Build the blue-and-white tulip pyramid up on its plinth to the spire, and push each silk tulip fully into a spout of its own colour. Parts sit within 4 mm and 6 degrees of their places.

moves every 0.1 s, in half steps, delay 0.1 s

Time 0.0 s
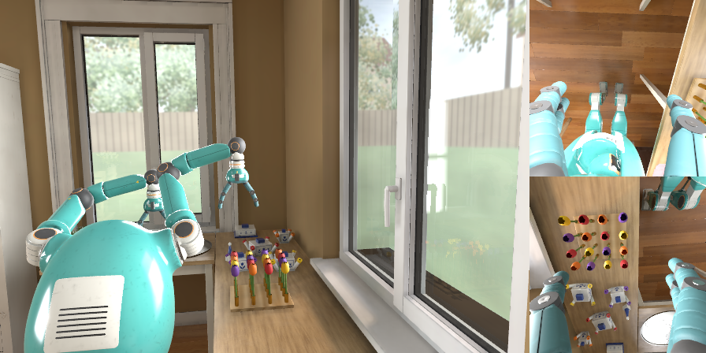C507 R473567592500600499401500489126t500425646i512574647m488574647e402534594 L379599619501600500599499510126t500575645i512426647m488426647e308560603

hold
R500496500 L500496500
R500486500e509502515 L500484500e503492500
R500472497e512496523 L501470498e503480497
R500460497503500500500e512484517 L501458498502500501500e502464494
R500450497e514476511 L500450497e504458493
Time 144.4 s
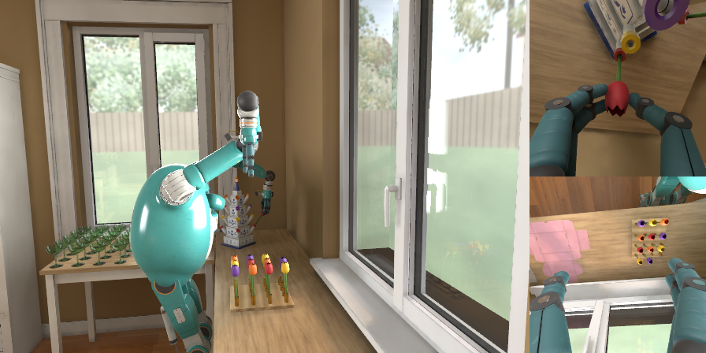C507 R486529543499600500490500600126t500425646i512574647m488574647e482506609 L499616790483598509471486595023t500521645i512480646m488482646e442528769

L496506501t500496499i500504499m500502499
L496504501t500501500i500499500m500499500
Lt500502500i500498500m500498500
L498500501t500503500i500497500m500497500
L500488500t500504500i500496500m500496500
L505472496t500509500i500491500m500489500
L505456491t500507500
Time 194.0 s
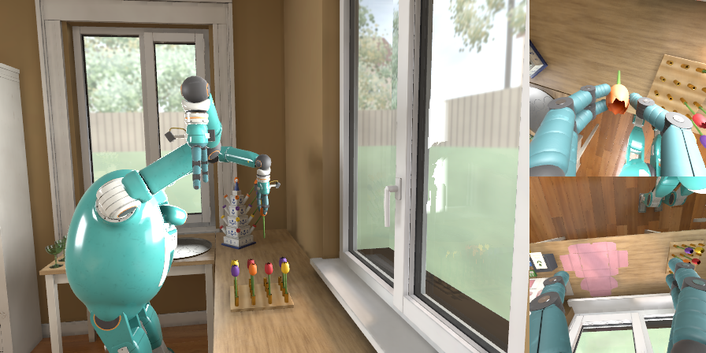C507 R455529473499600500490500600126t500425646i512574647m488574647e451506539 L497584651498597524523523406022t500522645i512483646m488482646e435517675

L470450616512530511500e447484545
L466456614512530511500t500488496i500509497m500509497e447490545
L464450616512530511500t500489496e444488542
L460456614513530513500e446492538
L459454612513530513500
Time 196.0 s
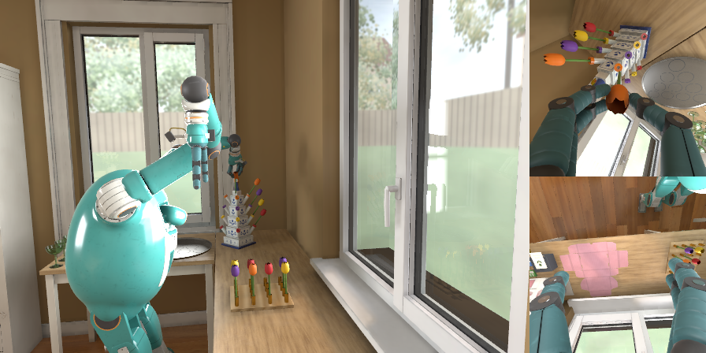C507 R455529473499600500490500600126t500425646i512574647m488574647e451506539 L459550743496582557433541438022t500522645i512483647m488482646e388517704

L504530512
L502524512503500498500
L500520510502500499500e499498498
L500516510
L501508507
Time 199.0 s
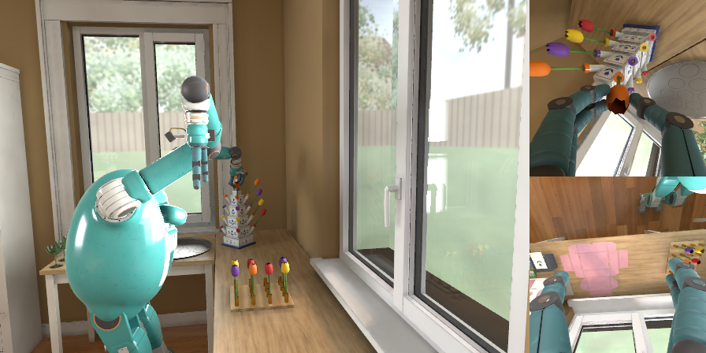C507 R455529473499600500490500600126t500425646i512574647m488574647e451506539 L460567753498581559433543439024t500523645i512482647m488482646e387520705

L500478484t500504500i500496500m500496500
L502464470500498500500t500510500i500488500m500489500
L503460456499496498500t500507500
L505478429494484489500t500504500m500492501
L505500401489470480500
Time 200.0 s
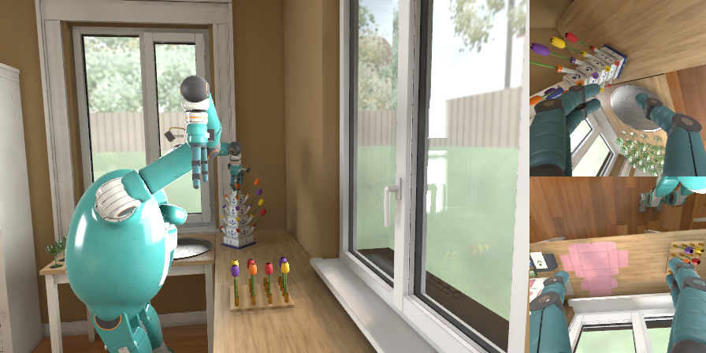C507 R455529473500600500490500600126t500425646i512574647m488574647e451506539 L462565712498587548468545417046t500532645i512469647m488469647e390516703

L508532378486468483500e539488484
L508534378488468484500e543488481
L508534378489468486500
L508534378489468486500
L506540380487468487500
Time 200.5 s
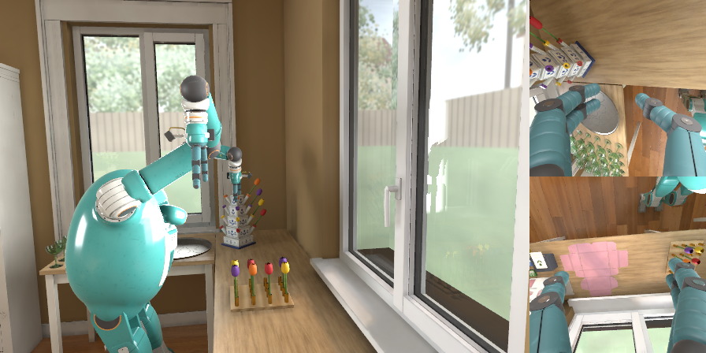C507 R455529473500600500490500600126t500425646i512574647m488574647e451506539 L464574678499592538501538408046t500532645i512469647m488469647e401513698

L508536378487468487500e560488463
L508536378487468487500e563488454
L506536380488468489500e565494450
L506538380487468490500e566498445
L508540378487466490500e567500439
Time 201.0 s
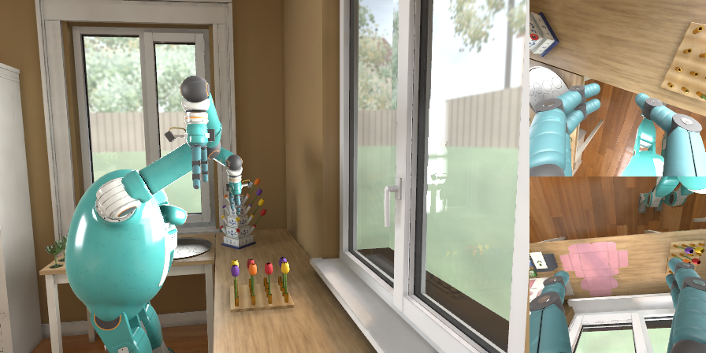C507 R455529473500600500490500600126t500425646i512574647m488574647e451506539 L465584644499596528532527409046t500532645i512469647m488469647e419510687

L508540378487466490500
L506540380488466492500
L508540381487466493500
L508540381487466493500
L506542380487464493500e549516417
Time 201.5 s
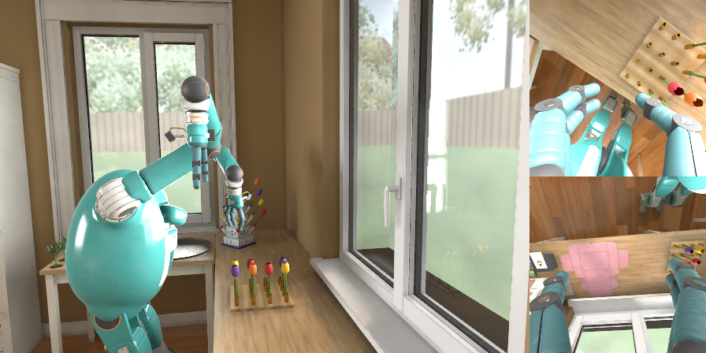C507 R455529473500600500490500600126t500425646i512574647m488574647e451506539 L467595611499599517561514422046t500532645i512469647m488469647e437513668

L505544381487462493500e544518414
L507546384486462496500e539526418
L506546393486464496500
L505544407486466496500
L503538433488472497500
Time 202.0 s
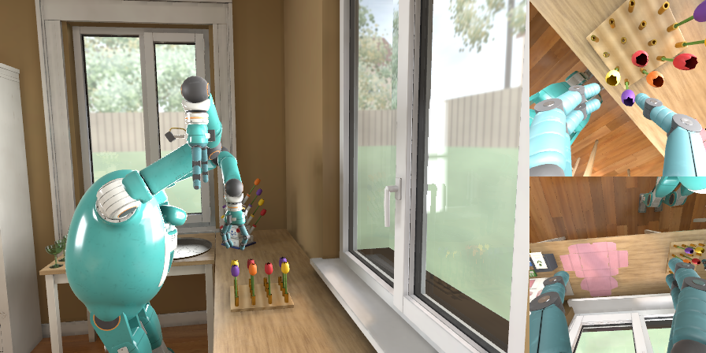C507 R455529473499600500490500600126t500425646i512574647m488574647e451506539 L469608579500600505585503447046t500532645i512469647m488469647e449519644

L502532460492480499500
L501518482497490500500
hold
L500500500499500498500
L501500502
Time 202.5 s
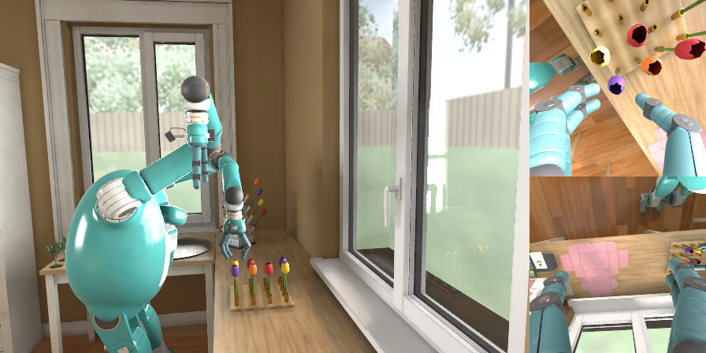C507 R455529473500600500490500600126t500425646i512574647m488574647e451506539 L469613571500600500591500458046t500532645i512469647m488469647e452524637

hold
hold
hold
L496520498
L493540498
L493552498
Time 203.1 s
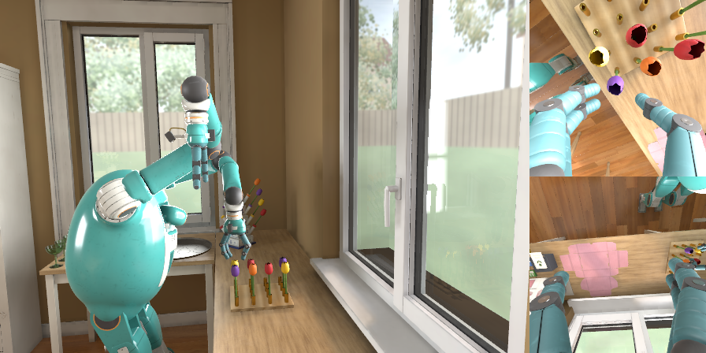C507 R455529473500600500490500600126t500425646i512574647m488574647e451506539 L469615571500600500591500458046t500532645i512469647m488469647e452525637

L498552497t500497500i500503500m500503500
L499546498t500496499m500503499
L500534500t500497500i500503500m500503500
L500518500t500496500i500505500m500505500
Lt500496501i500505500
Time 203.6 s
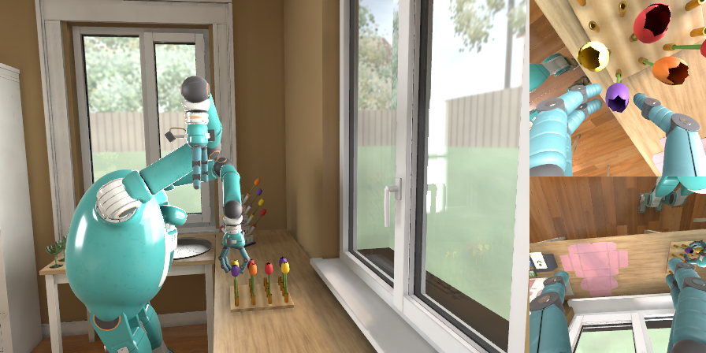C507 R455529473499600500490500600126t500425646i512574647m488574647e451506539 L468627571500600500591500458040t500529645i512472647m488471646e454533635

Lt500496500i500505500m500505500
Lt500496500i500505500m500505500
Lt500495500i500505500m500505500
Lt500495500i500505500m500505500
Lt500501500i500501500m500505500
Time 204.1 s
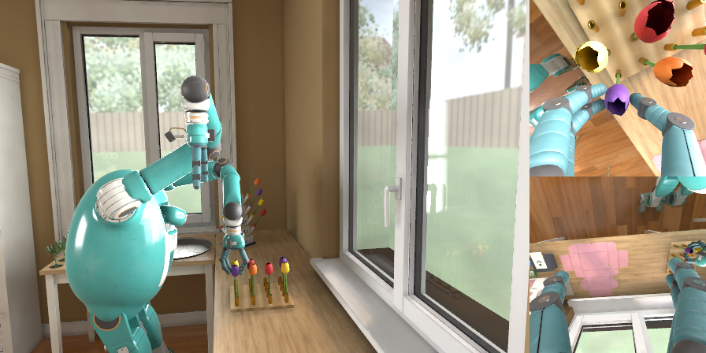C507 R455529473499600500490500600126t500425646i512574647m488574647e451506539 L468628571500600500591500458029t500524645i512478647m488478646e454533634

Lt500501500m500505500
Lm500505500
Lt500498500i500502500m500501500
Lt500492498i500505499m500503499
Lt500490497i500506498m500504498
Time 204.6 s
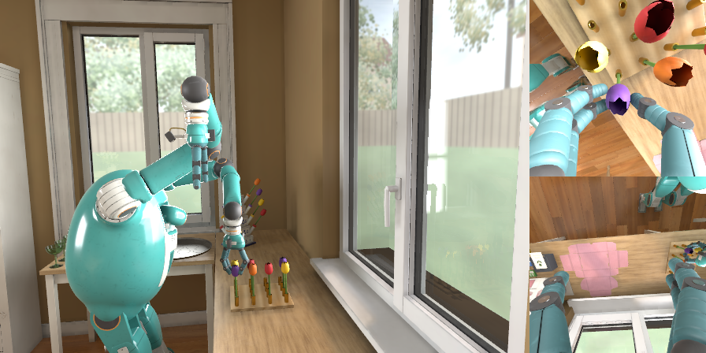C507 R455529473499600500490500600126t500425646i512574647m488574647e451506539 L468628571500600500591500458027t500524646i512479647m488482647e454533634

Li500507498m500505498
L500498500t500490496i500508497m500507497
L500476500t500489496i500509497m500508497
L500450500
L500434500
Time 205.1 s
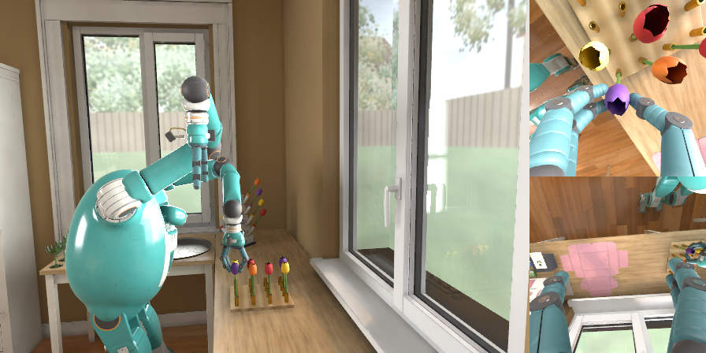C507 R455529473499600500490500600126t500425646i512574647m488574647e451506539 L468624571500600500591500458023t500522645i512480647m488483646e454532635

L501426502i500509497
L505410506e483446517
L511394514e478440523
L518386526e475444533
L527384540i500510497e473450540
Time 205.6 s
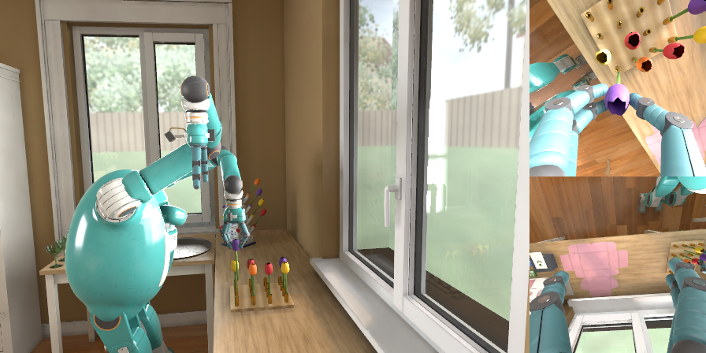C507 R455529473500600500490500600126t500425646i512574647m488574647e451506539 L470600573501600500591499458023t500522645i512480646m488483646e450518640

L535386554i500509497e471456544
L541392564e471464547
L543404576t500488496i500510497m500508497e472474545
L545412585501500502500t500486495i500512496m500510496e472478545
L544418593t500488496i500510497m500508497
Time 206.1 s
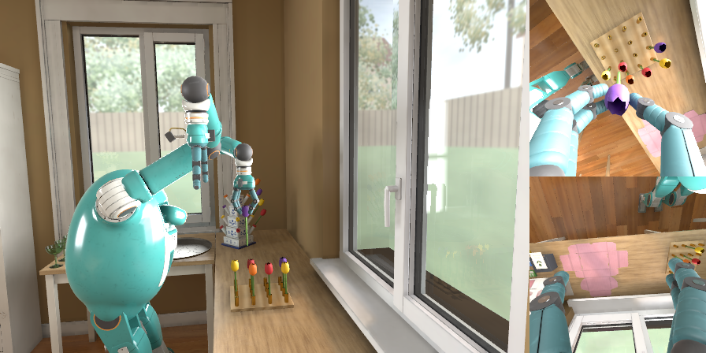C507 R455529473500600500490500600126t500425646i512574647m488574647e451506539 L481571590501600500591499458023t500522645i512480646m488483646e442507652

L542430600t500489497
L539436607503496500500t500490497i500509497m500506498
L534444613506494501500t500488496i500510497m500508498
L530454617510492500500t500489496m500507498
L524460619513492500500t500487495i500511496m500508497
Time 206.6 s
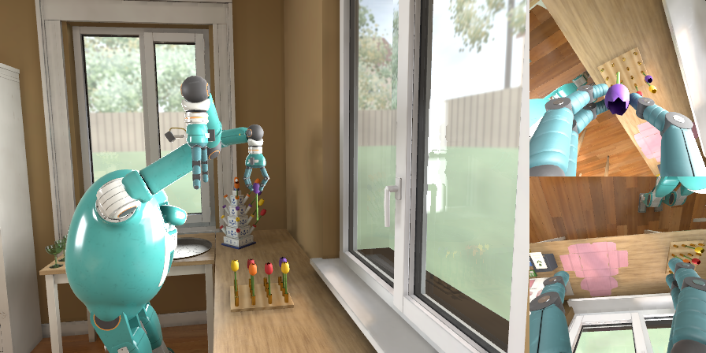C507 R455529473500600500490500600126t500425646i512574647m488574647e451506539 L491552619500600502592501461023t500522645i512480646m488483646e435504664

L516468623513490500500t500485495i500512496m500510497e477490526
L509476626514488499500t500487496i500511497m500509497
L503484628516488500500t500489497i500510497m500507498
L496492629516488500500
L487498628517488499500t500489496
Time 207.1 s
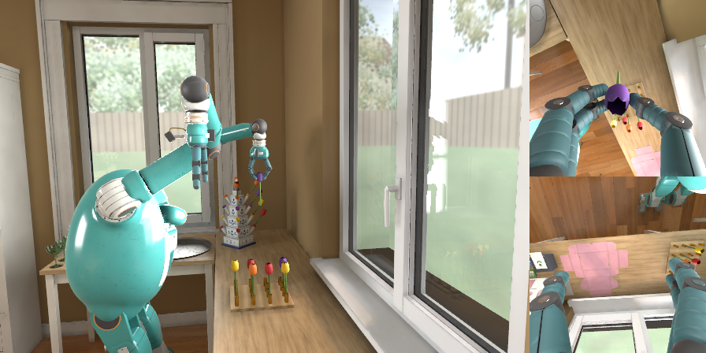C507 R455529473500600500490500600126t500425646i512574647m488574647e451506539 L494545655499599515595506471023t500522645i512480647m488483646e428503672

L480504626519488498500t500490496i500509497
L473510626519486498500
L466516624517486496500e453508547
L460522619517486496500e448508547
L454526619517486496500
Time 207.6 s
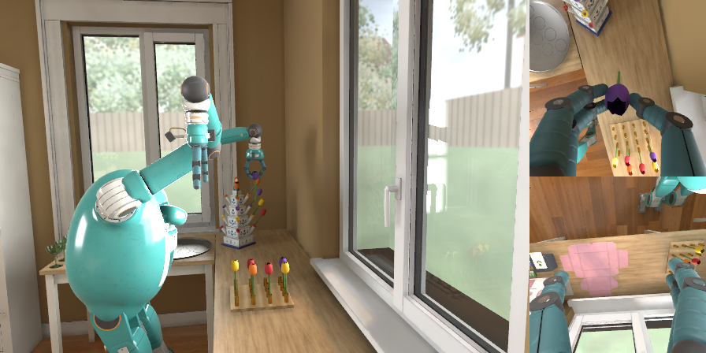C507 R455529473499600500490500600126t500425646i512574647m488574647e451506539 L487548690498595531598507484023t500522645i512480647m488483646e418506685

L449532615517486496500
L445538611519486495500
L440542607519488495500
L438546601519488495500
L438548593519488495500
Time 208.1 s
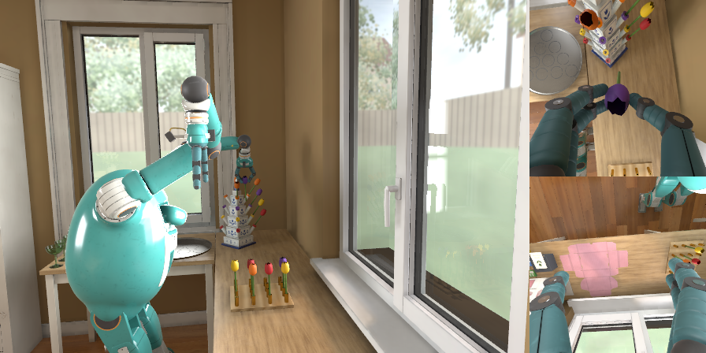C507 R455529473499600500490500600126t500425646i512574647m488574647e451506539 L472558721497589546600505497023t500522645i512480647m488483646e401512698

L447548581516488495500
L462544561515490496500
L477536539510492497500
L491518517506496498500
L497506505
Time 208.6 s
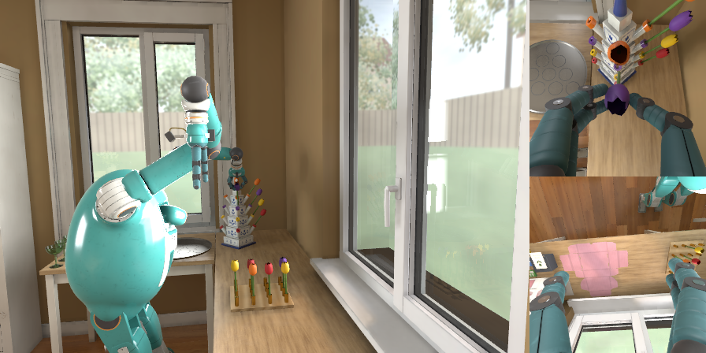C507 R455529473499600500490500600126t500425646i512574647m488574647e451506539 L461569739496582557600500507023t500522645i512480647m488483646e389519705

L500500500
hold
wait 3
L503498500
hold
hold
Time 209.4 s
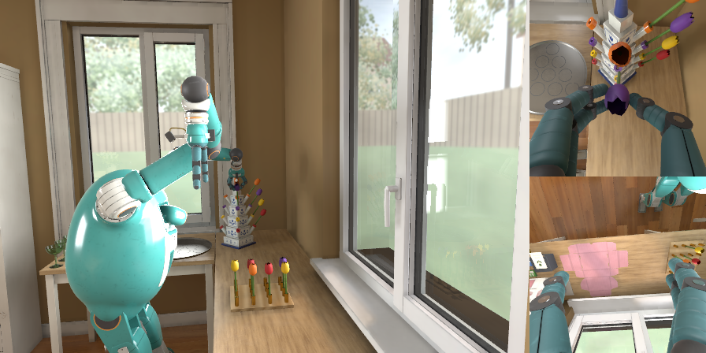C507 R455529473499600500490500600126t500425646i512574647m488574647e451506539 L461569739496582557600500507023t500522645i512480647m488483646e389519705

hold
L498512514500498503500
L498524527498496504500
L500528526498498504500
L499524521e508498501
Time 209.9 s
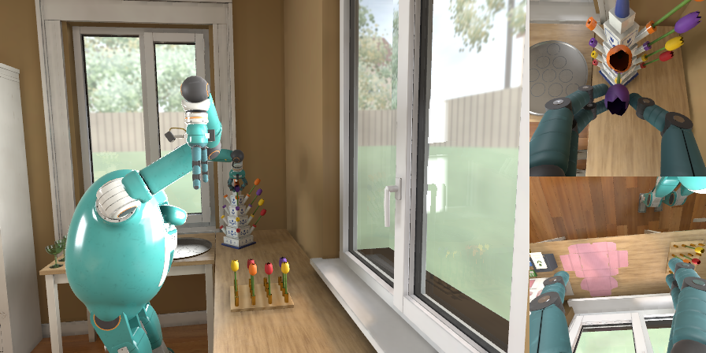C507 R455529473499600500490500600126t500425646i512574647m488574647e451506539 L461572742493582556600502509023t500522645i512480647m488483646e390520705

L498522517
L498520514500498500500
L499528518
L499534524500500500500i500510497m500508497
L497538528t500488496i500511496m500509496
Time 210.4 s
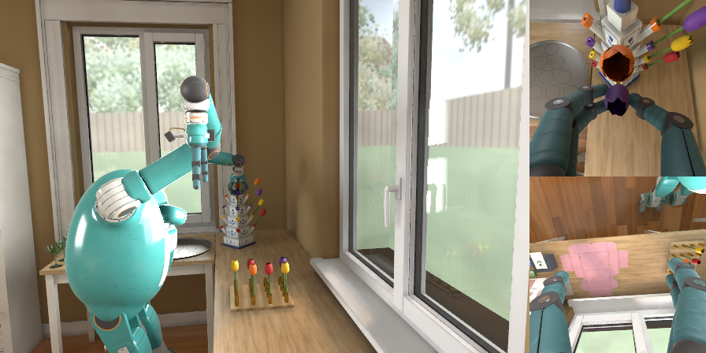C507 R455529473499600500490500600126t500425646i512574647m488574647e451506539 L461579747492582556600503509023t500522645i512480646m488483646e392520704

L496536527t500486495i500512496m500510496
L497524518t500485495i500513496
hold
hold
hold
L500504503
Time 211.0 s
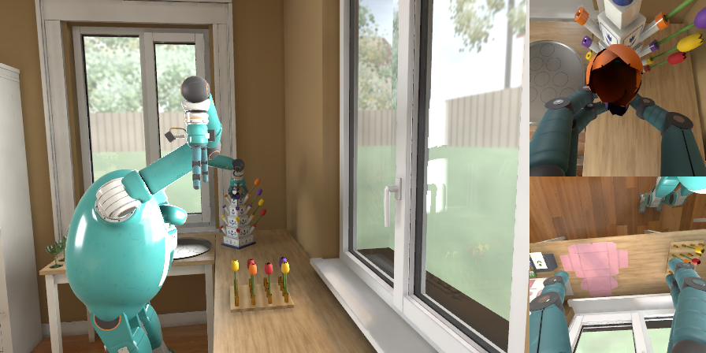C507 R455529473499600500490500600126t500425646i512574647m488574647e451506539 L460584751493582556600503509023t500522645i512480646m488484646e392522705

L499506506t500489497i500510497m500507498
Lt500496499i500503499m500503499
L498504504t500501500i500499500m500499500
Lt500502500i500498500m500498500
Lt500503500i500497500m500497500
Lt500504500i500496500m500496500
Lt500509500i500491500m500488500
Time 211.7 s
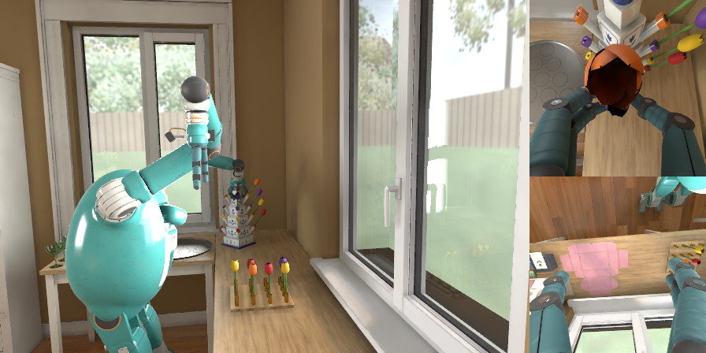C507 R455529473499600500490500600126t500425646i512574647m488574647e451506539 L460585751492582556600503509027t500524645i512478646m488482646e392522705

Lt500507500
Lm500491500
Lm500496500
hold
hold
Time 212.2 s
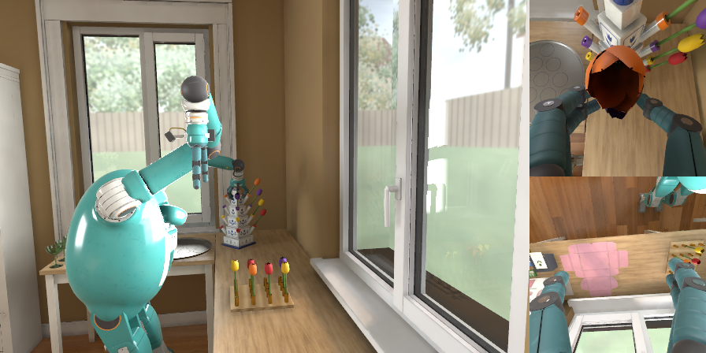C507 R455529473500600500490500600126t500425646i512574647m488574647e451506539 L460585752492582556600503509046t500532645i512469646m488470646e392522705

L500496497
L501488492m500499500
L502476483m500499500
L502464470498502501500m500499500
L501460453497506505500m500500501
L503474421492520512500
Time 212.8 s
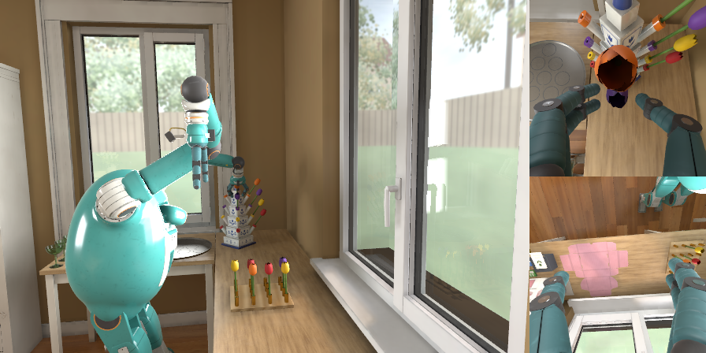C507 R455529473499600500490500600126t500425646i512574647m488574647e451506539 L460580748493583556600503508046t500532645i512469646m488469646e391521705

L507496390485534520500
L507510374482538522500e509486495
L507516371482538519500e518484491
L506520370482538519500
L506524370484536518500
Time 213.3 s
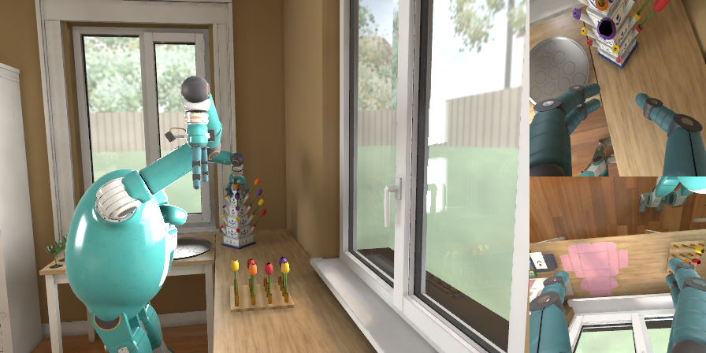C507 R455529473499600500490500600126t500425646i512574647m488574647e451506539 L462578718494588547596518479046t500532645i512469646m488469647e392518704

L506526370484536515500
L506526370483536514500e545488479
L506528370483536514500e551486474
L509528370484536512500e557488469
L507526371485536510500e559490465
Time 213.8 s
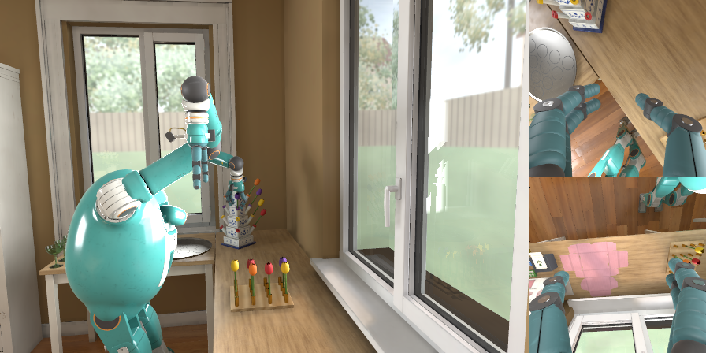C507 R455529473499600500490500600126t500425646i512574647m488574647e451506539 L463586682495593536579525444046t500532645i512469646m488469647e403515699

L506528370485536510500
L506532370485536510500
L507530371483536508500
L506532373485538507500
L506532373485538507500e570508437
